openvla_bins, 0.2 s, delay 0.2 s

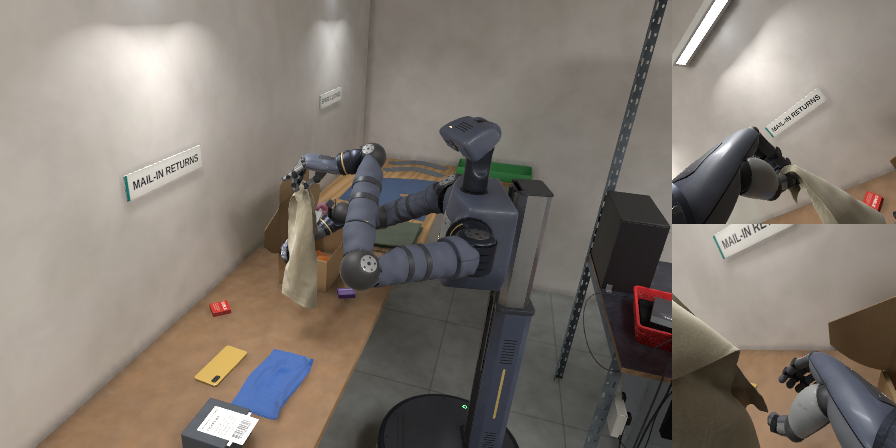R -129 110 1526, -26 86 -44, -95 -15 27, 43, tips 15 18 124, 21 76 126, 4 76 126, -13 76 122, -28 79 109. L -102 -104 1325, -58 70 42, 79 60 11, 0, tips 16 -38 125, 22 -50 125, 5 -46 124, -12 -47 122, -28 -88 110. Base. Camera 1742, 3 -91 -41

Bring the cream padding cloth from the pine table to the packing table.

124 137 122 128 128 128 115 128 128 128 128 128 128 128 128 128 128 128 128 128 128 128 128 128 128 128 128 128 0 128 128 128 128 128 128 128 128 128 128 128 128 128 128 128 128 128 128
